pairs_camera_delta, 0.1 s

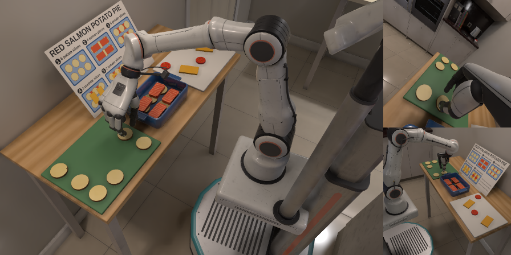R -229 -2 1071, -3 63 77, -52 65 -55, 15, tips 21 41 177, 23 92 178, 7 62 105, -14 57 94, -30 55 85. Base. Camera 909, 3 -63 -77

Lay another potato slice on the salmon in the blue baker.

position x=-2 y=+14 z=+12 rotation rx=-0.7 ry=-0.7 rz=-0.4 grip=-1 thumb thumb_x=+0 thumb_y=+0 thumb_z=+0 index index_x=+0 index_y=+0 index_z=+0 middle middle_x=-1 middle_y=+0 middle_z=+0 ring ring_x=+0 ring_y=+0 ring_z=+0 little little_x=+1 little_y=+0 little_z=+0 | base forward=+0 left=+0 turn_left=+0.0
